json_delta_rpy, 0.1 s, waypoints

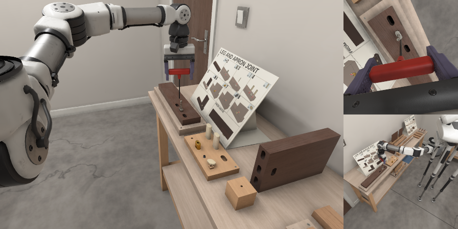R 815 237 213, 1 -1 -100, -75 66 -1, 83. Base. Camera 274 -323 507, 57 64 -52, 74 -67 -2

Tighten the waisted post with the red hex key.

{"arm": {"position": {"x": -1.3, "y": 0.9, "z": 0.0}, "rotation": {"roll": 0.0, "pitch": -0.3, "yaw": -0.2}, "grip": 0.63}, "base": {"forward": 0.3, "left": 0.1, "turn_left": 0.0}}
